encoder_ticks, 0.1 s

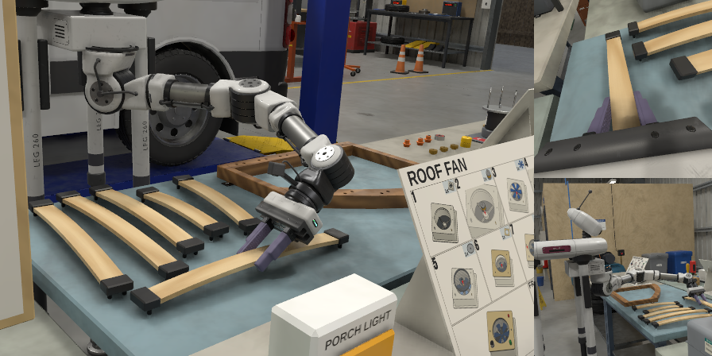R joints -36 93 102 59 27 69 85, 891 -92 31, -2 -80 -60, -100 3 0, 38. Torso joints 541. Base. Camera 1579 -725 479, -69 65 -31, 67 74 6
1636,3110,3213,2717,2356,2828,3017,38,541,0,0,2048

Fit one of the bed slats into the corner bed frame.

1632,3123,3206,2723,2354,2834,3006,28,541,0,0,2048
